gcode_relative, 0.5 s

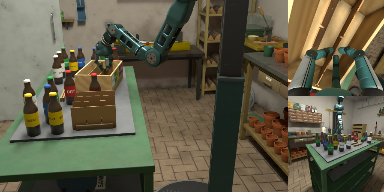R 539 -177 977, 7 -21 -98, -100 -8 -5, 17, tips 0 -18 153, 14 8 152, -14 8 152. Base. Camera -36 1320 1422, 22 -91 -36, -97 -23 -1

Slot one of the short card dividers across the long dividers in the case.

G91 G1 X18.4 Y50.6 Z61.5 A1.5 B0.4 C6.6 S22.2
M100 (thumb) 0.0 -2.0 -0.2
M100 (index) 2.5 1.8 0.9
M100 (middle) -2.4 2.1 1.0
